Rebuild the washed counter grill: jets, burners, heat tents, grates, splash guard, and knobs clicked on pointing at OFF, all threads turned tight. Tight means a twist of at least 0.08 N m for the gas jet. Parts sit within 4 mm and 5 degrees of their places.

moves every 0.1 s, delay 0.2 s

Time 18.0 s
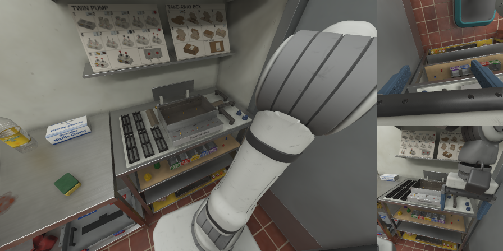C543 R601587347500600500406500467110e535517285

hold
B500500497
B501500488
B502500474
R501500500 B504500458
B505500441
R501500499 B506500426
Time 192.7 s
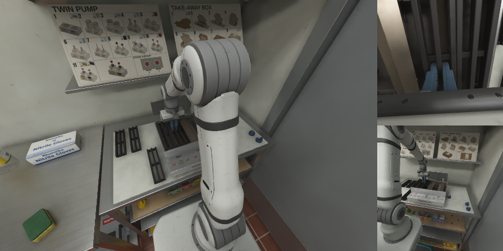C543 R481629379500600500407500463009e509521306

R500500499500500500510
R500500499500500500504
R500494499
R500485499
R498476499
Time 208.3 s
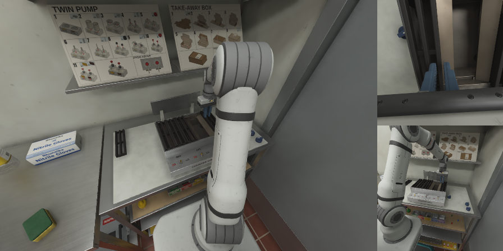C543 R526618397500600500407500464013e522523312

R445495490
R438499488502500501500
R436501488
R435503488502500501500
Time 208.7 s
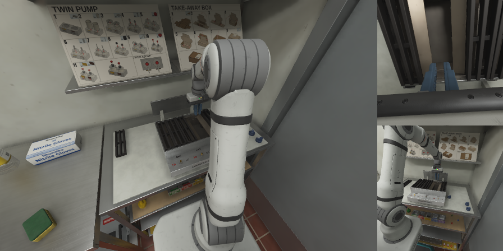C543 R507615394500600501407500464013e516522308

R435505489
R435507489501499501500
R435509489501500502500
R435510489502500502500
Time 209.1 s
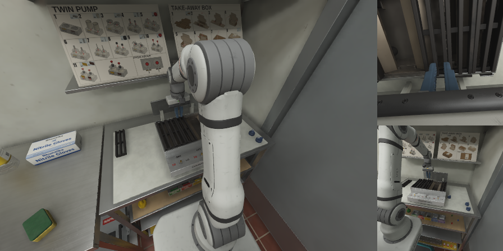C543 R482616390500600503407501464013e508522308

R436513489
R437517490502500501500
R439522491502500501500
R440526492502500502500
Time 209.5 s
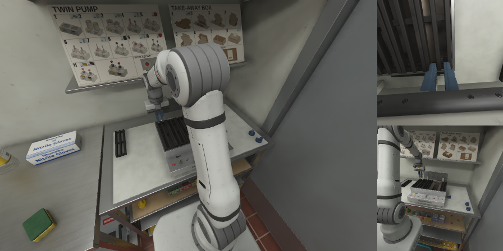C543 R459620387498600505407500463013e501524310

R441529492
R442531494
R442532495
R442530497
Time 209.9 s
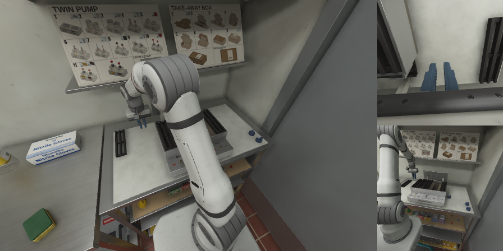C543 R432631383497600507407500464013e484533316

R444526498498499500500
R449519500496499499500
R456513502495500498500
R467508503496500499500
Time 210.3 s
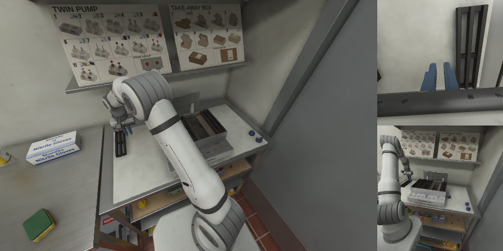C543 R409642383498600505407500463013e469546322

R477505503497500499500
R488501502
R495500501499500500500
hold
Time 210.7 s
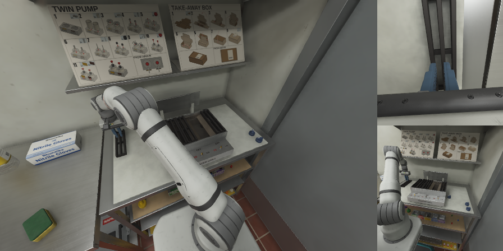C543 R397645384500600500407500463013e461556326

hold
hold
R501506500
R501513500
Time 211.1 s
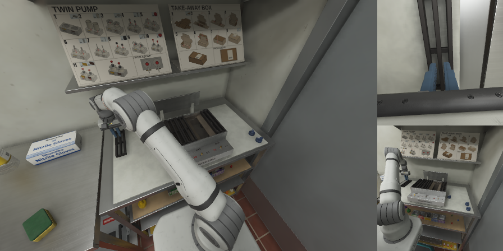C543 R396645384500600499407500463013e461556326

R501519501
R500519501
R501516500
R501511499
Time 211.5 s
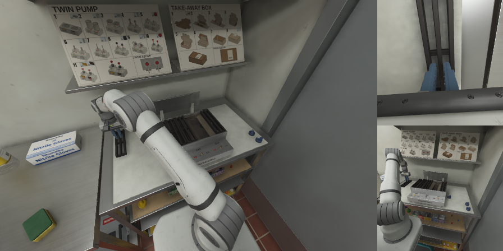C543 R396651384500600499407500463013e460558327

R500506500
R500503500500501500487
hold
R500500499500500500500
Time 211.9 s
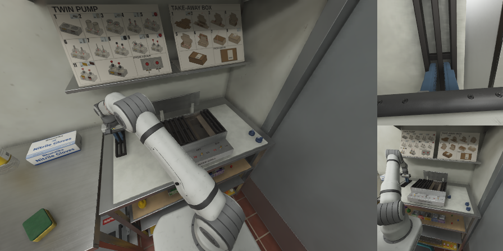C543 R396655384500600499407500463013e459559328

hold
R501498500
R503491499
R508482498501500500500
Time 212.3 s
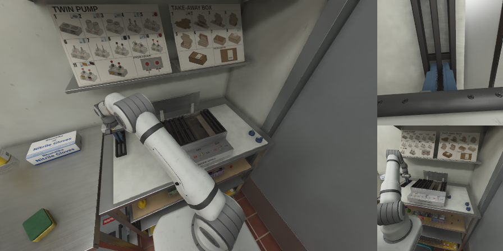C543 R396655384500600499407500464009e459559328

R519471496503500501500
R531464495504500502500
R544462494503500502500
R553462495502500501500
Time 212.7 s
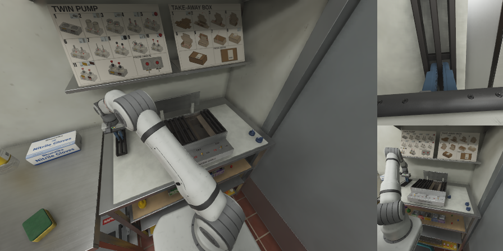C543 R401649383499600502407500464009e466550324

R559463497
R560462499499500498500
R561462502497501498500
R561464505496501498500
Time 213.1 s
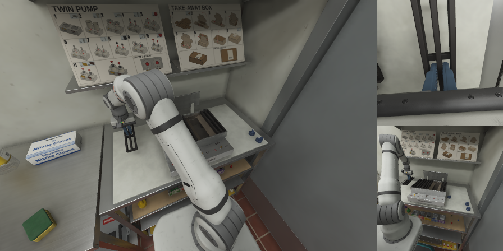C543 R422635381498600506407500463009e482534316

R562468507496500498500
R562472508496500498500
R564479510
R567485511498500499500
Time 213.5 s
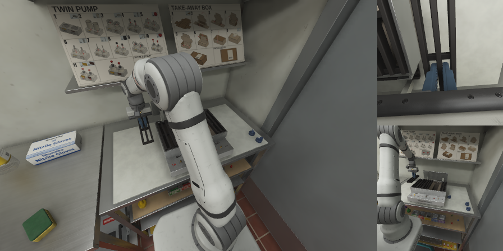C543 R446622383500600501407500463009e496526311

R569491512
R569495512
R568498513
R569500513
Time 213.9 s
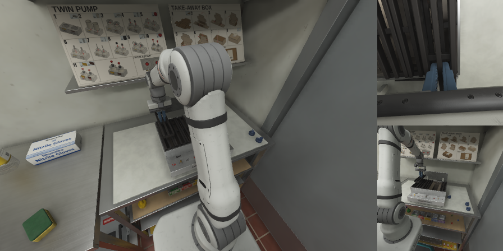C543 R473618386500600499407500463009e507523308

R568501513
R566503512500500500500
R559503511
R551504510
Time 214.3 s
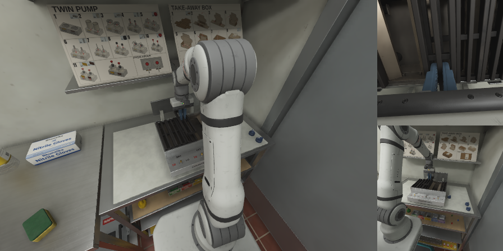C543 R499619391500600499407500463009e516522308

R539503508
R528502506
R515500503
hold
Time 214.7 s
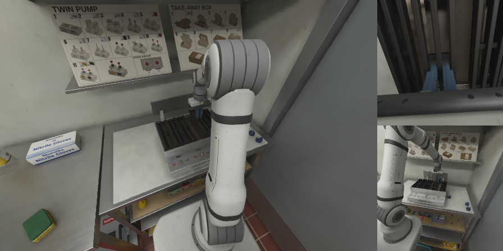C543 R518621394500600500407500463009e521522311

hold
hold
R498502499
R496508499
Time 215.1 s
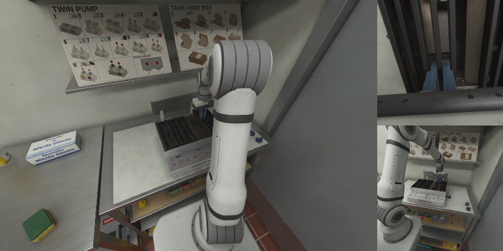C543 R521622394500600500407500463009e521523311

R496512499
R499511499499500500500
R502508500
R503504500
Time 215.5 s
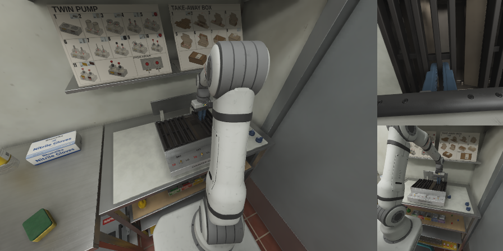C543 R519626394500600500407500463009e521523313

R502501500
hold
hold
R501498500
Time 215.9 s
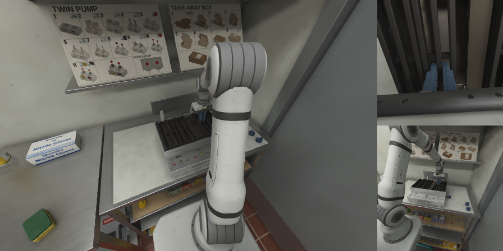C543 R520628395500600500407500463009e521524314

hold
R501498500
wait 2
R501500499500500500510
R501500499500500500504
R501494499
R500484500
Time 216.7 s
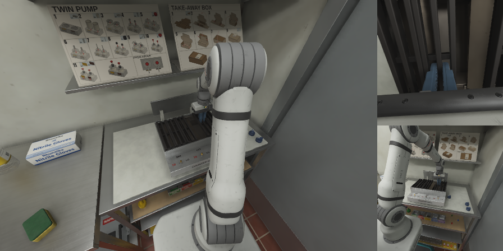C543 R521628395500600500407500463014e521524315

R499476502501500500500
R497474505
R493479512503500501500
R487488523505501502500
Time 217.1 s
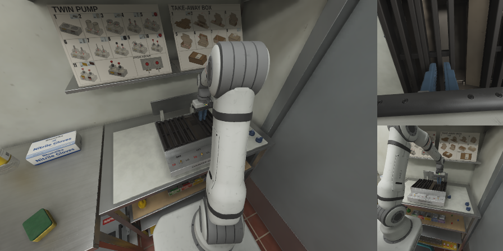C543 R520622395500600500407500463013e521523312

R480499536507502504487
R475507546509502504500
R474512550510502505500
R475514546510502504500
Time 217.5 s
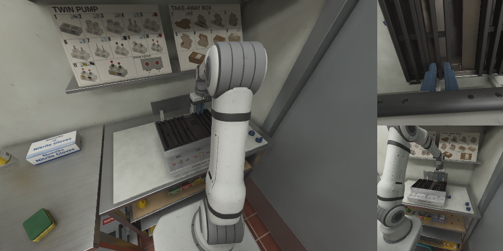C543 R515618406496600507406499465007e519525318

R479513538508502504500
R484510529506502503500
R490506518504501502500
R496503508
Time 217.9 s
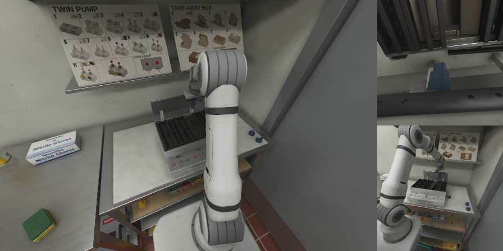C543 R506623423492598519405499467000e517531327

hold
hold
hold
R501509498499500500500
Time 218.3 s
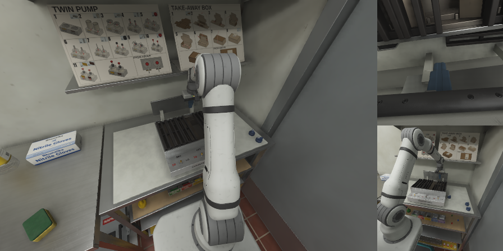C543 R504625427491597522405499468000e516532329

R502520495497500499500
R502532494493500497500
R502537494491500496500
R501540497489500495500
